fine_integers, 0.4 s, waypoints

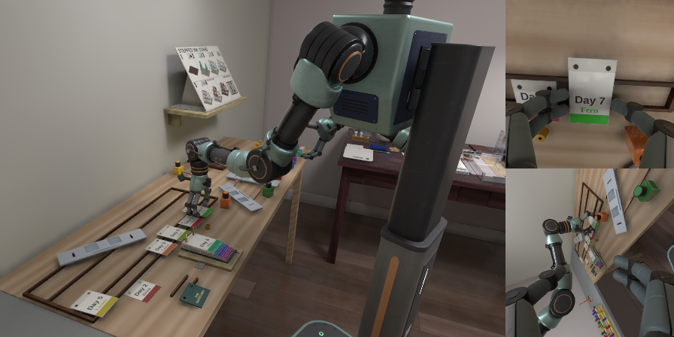R 330 -75 251, 35 79 -50, -30 -41 -86, 67, tips 0 -43 142, 12 41 143, -12 41 143. L 531 219 14, 0 1 -100, 41 -91 -1, 56, tips 0 37 135, 12 -36 137, -12 -37 135. Base. Camera -298 846 615, 63 -68 -39, -72 -69 5
32992,-7493,25101,-20260,5419,-1905,6696,0,-4285,14164,1151,4101,14341,-1151,4142,14288,53090,21904,1367,-30614,-6576,37,5632,0,3713,13517,1152,-3595,13669,-1151,-3663,13528,0,0,0

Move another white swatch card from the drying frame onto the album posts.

33142,-7468,25066,-20302,5508,-1883,6677,0,-4258,14133,1151,4078,14262,-1151,4135,14296,53041,21845,1043,-30678,-6585,3,4620,0,3213,12967,1151,-3195,13069,-1151,-3062,13076,44,-28,-1
